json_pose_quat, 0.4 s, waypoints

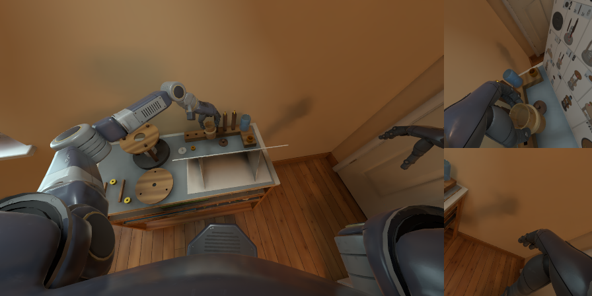R 392 -572 300, 0 0 -100, 100 0 0, 96, tips 15 -12 123, 21 106 124, 4 106 125, -13 107 122, -28 104 102. L 581 75 195, 0 -1 -100, -42 91 -1, 43, tips 15 -16 125, 24 -74 126, 6 -74 125, -10 -41 57, -21 -40 52. Base. Head 2 57. Camera 104 1 724, 55 2 -84, 3 -100 0
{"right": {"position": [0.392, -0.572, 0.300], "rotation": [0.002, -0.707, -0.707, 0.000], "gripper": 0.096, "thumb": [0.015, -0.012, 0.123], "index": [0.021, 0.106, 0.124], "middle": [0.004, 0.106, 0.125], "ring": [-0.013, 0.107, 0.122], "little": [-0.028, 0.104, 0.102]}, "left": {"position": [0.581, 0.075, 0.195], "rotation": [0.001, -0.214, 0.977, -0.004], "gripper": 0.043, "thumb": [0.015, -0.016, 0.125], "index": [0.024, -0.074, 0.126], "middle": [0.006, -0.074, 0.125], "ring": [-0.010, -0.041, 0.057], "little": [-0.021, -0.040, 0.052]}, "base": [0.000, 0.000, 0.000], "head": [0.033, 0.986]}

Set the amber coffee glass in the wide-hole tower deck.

{"right": {"position": [0.392, -0.572, 0.301], "rotation": [0.001, -0.707, -0.707, 0.000]}, "left": {"position": [0.564, 0.164, 0.230], "rotation": [0.000, -0.274, 0.962, 0.000], "gripper": 0.028, "thumb": [0.016, -0.032, 0.122], "index": [0.023, -0.066, 0.124], "middle": [0.006, -0.066, 0.123], "ring": [-0.010, -0.043, 0.056], "little": [-0.021, -0.041, 0.051]}}
